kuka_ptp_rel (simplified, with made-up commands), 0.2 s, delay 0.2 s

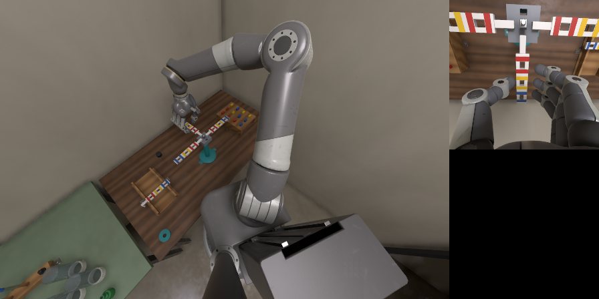R joints 38 43 69 106 -64 74 -90, 560 123 250, -1 3 -100, -45 89 3, 36, tips 0 -31 176, 30 28 178, 0 29 178, -30 28 178. Torso joints 756. Base. Camera 2 132 869, 47 -18 -86, -36 -93 0

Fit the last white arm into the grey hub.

PTP_REL {A1 -4.15, A2 -1.93, A3 0.56, A4 3.68, A5 1.46, A6 -3.24, A7 17.85}
GRIP(36.2)
